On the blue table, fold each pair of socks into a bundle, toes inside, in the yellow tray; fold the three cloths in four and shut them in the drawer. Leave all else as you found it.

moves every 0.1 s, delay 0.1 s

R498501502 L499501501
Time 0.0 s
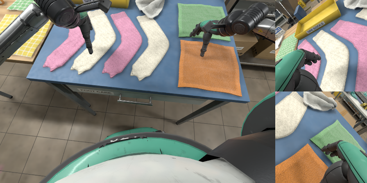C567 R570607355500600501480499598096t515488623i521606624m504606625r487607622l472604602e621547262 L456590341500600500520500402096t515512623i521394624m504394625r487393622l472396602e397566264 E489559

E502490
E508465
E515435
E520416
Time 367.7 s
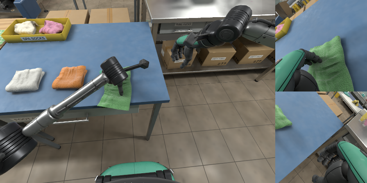C555 R543586347500600501458500591032t515523624i521570625m504570625r487570621l472572609e618540270 L478613337500600501539501408095t516508622i521403626m504394625r487393621l472396602e420586266 E495547

hold
Li500502501
Lm501500500
hold
L500502499500499500500
L500502497500498500500i500500499
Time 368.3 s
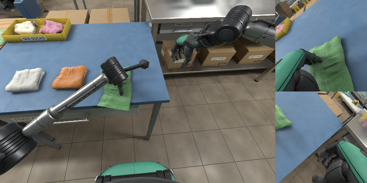C555 R543586347500600501458500591032t515523624i521570625m504570625r487570621l472572609e618540270 L478613337500600502539502408094t516508622i521404627m504394625r487393621l472396602e420586266 E495547

L501503496499498500500i500499499
L501502495499498500500i500499499m499501500
L501502495499498500500m499501500
hold
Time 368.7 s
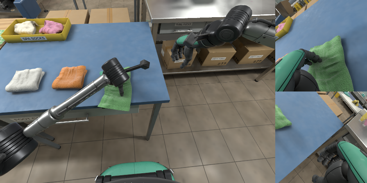C555 R543586347500600501458500591032t515523624i521570625m504570625r487570621l472572609e618540270 L478613336500600502542502409095t516508623i521402626m504393625r487393621l472396602e420586265 E495547

Li500502501
Li500503501
hold
Li500503501
hold
Lm500502501
hold
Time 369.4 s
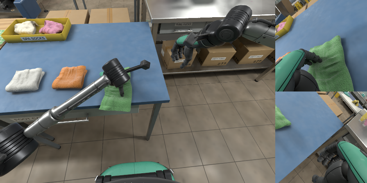C555 R543586347500600501458500591032t515523624i521570625m504570625r487570621l472572609e618540270 L478613335500600502542502409094t516508623i521403627m504394625r487393621l472396602e420586265 E495547

Lt500501500
Li499502500
Li499501500
L500501499500500500500t499489504i500503501m500504500r500504500l500502501
L500497498501502501500t499488503i500506500m500509500r500509500l500506503
L499492497503504502500t499490501i501508499m500511500r500512500l500508504
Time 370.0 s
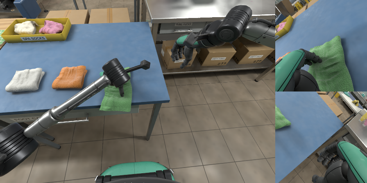C555 R543586347500600501458500591032t515523624i521570625m504570625r487570621l472572609e618540270 L478613335499600502542502409090t515505624i520404627m504396625r487396622l472397603e420586265 E495547

L499488496506506502500t500491499m500512500r500512500
L500485495508507503500i500499499m500511500r500511500l500505502
L501486492510507504500t501486500i500506500m500505500l501507503
L501489489512507504500t501470496i499517499m500509499r500506500l501510503
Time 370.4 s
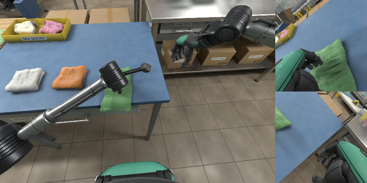C555 R543586347500600500458500591032t515523624i521570625m504570625r487570621l472572609e618540270 L478607333495599514532515406065t515491624i521411626m504411626r487412622l472407608e416585264 E495547

L502492487513507504500t499500500i500499500m500501500r500501500l500505502
L502494486513507503500t499512500i500495500m500501500l500501500
L502495485513507503500m500498500e484497489
L501497484513506503500r500499500e484497489
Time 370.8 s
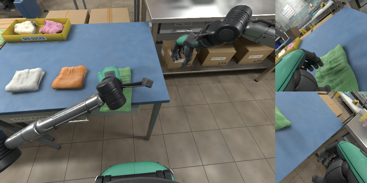C555 R543586347500600500458500591032t515523624i521570625m504570625r487570621l472572609e618540270 L479604329493595531523532408060t515489624i521414626m504414625r487414622l473412609e409584259 E495547

L501499483513506503500l500499500e485497487
L501501483513507502500e485498485
L501501482514507501500e484497484
L500503480513507501500
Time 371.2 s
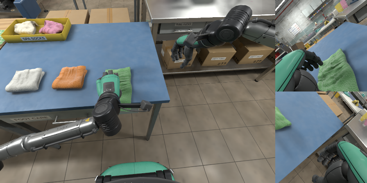C555 R543586347500600500458500591032t515523624i521570625m504570625r487570621l472572609e618540270 L479603322494585552511553416064t515493624i521413626m504413625r487413622l472411609e403583253 E495547

L499504480513507501500
L499506479513507501500
L498507480513507501500
L497508481513507500500
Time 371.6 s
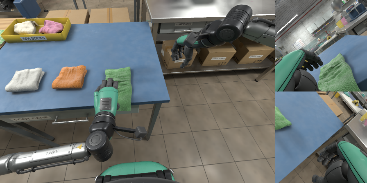C555 R543586347500600501458500591032t515523624i521570625m504570625r487570621l472572609e618540270 L479605314498575567503567425064t515493624i521413626m504413625r487413622l472411609e396581245 E495547

L497510482514507499500
L497512484514507499500
L496518486513507499500
L495523490512506499500
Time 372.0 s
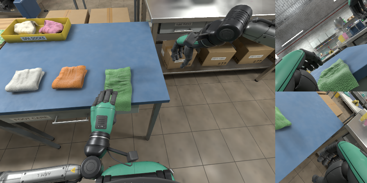C555 R543586347500600501458500591032t515523624i521570625m504570625r487570621l472572609e618540270 L478609308506560580496580441064t515493624i521413626m504413625r487413622l472411609e392579238 E495547

L497525500510504499500e505504502
L498522511507501499500
L499513519
L500505520
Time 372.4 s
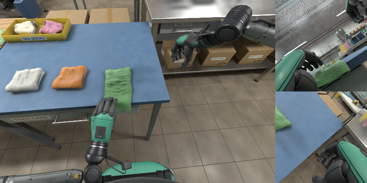C555 R543586347500600501458500591032t515523624i521570625m504570625r487570621l472572609e618540270 L477618309510548587495587452064t515493624i521413626m504413625r487413622l472411609e395582240 E495547

L500500515
L500499510
L500499505
hold
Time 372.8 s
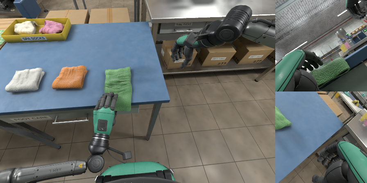C555 R543586347500600501458500591032t515523624i521570625m504570625r487570621l472572609e618540270 L477619315510549587495587452064t515493624i521413626m504413625r487413622l472411609e396582242 E495547

hold
Lt500499500i500499500r500501500
Lt500494500i500504500m500505500r500505500l500504500
L501500499
L502499499t500495500m500505500r500505500l500504500
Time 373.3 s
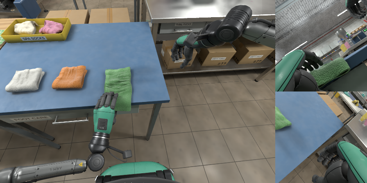C555 R543586347500600501458500591032t515523624i521570625m504570625r487570621l472572609e618540270 L477619315510549587495587451057t515488624i521416626m504417625r487417622l473415609e396582242 E495547

L502498499t500496500i500504500m500505500r500505500l500504500
L502497498t500496500i500504500m500505500r500505500l500504500
L501497497t500496500i500504500m500505500r500505500l500504500
L501497496t500496500i500505500m500505500r500505500l500504500
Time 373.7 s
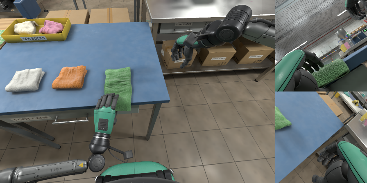C555 R543586347500600501458500591032t515523624i521570625m504570625r487570621l472572609e618540270 L478618314510549587495587451047t515484624i521421626m504423625r487423622l473420609e396582242 E495547

L501497496t500496500i500505500m500505500r500505500l500504500
L501497496t500496500i500506500m500505500r500505500l500504500
L501498497t500496500i500506500m500505500r500505500l500504500
L501498497t500496500i500506500m500505500r500505500l500504500
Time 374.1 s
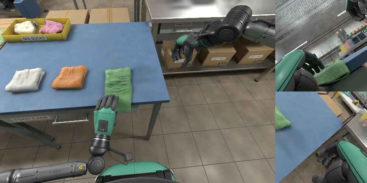C555 R543586347500600501458500591032t515523624i521570625m504570625r487570621l472572609e618540270 L478617313510549587495587451034t515479624i521429626m504430625r487430622l472426609e395582241 E495547

L501497496t500496500i500506500m500505500r500505500l500504500
L500497496t500496500i500506500m500505500r500505500l500505500
L500498497t500496500i500507500m500505500r500505500l500505500
L499498498t500496500i500507500m500505500r500505500l500505500
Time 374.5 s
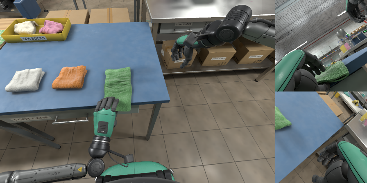C555 R543586347500600501458500591032t515523624i521570625m504570625r487570621l472572609e618540270 L479616311510549587495587451022t515474624i521437626m504437625r487437622l472432609e395582240 E495547

L499498498t500496500i500507499m500505500r500505500l500505500
Lt500495500i500507499m500505500r500505500l500506500
L500499498t500495500i500506500m500505500r500505500l500506500
L500499498t500495500m500505500r500505500l500506500
